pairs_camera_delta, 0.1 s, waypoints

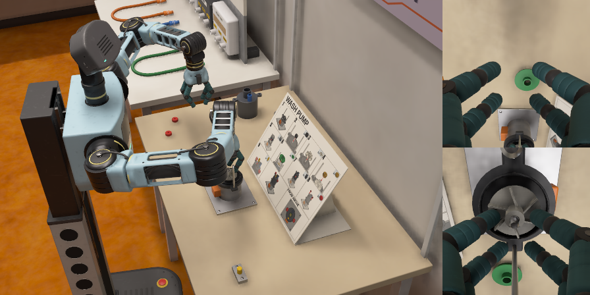R 17 65 1794, 3 79 61, -95 21 -23, 27, tips 19 -23 131, 19 21 131, -19 16 130, -19 -16 130. L -83 -169 1938, 4 78 62, 95 -23 22, 29, tips 19 23 131, 19 -23 131, -19 -23 131, -19 22 131. Base. Camera 1277, -4 -78 -62

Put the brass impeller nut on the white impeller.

R: position x=-2 y=-41 z=-45 grip=+1 thumb thumb_x=+0 thumb_y=+1 thumb_z=+0 index index_x=+0 index_y=+1 index_z=+0 middle middle_x=+0 middle_y=+3 middle_z=+1 ring ring_x=+0 ring_y=-5 ring_z=+1 | L: position x=+0 y=+0 z=-1 grip=+1 thumb thumb_x=+0 thumb_y=+1 thumb_z=+0 index index_x=+0 index_y=+0 index_z=+0 middle middle_x=+0 middle_y=-1 middle_z=+0 ring ring_x=+0 ring_y=+0 ring_z=+0 | base forward=+0 left=+0 turn_left=+0.0
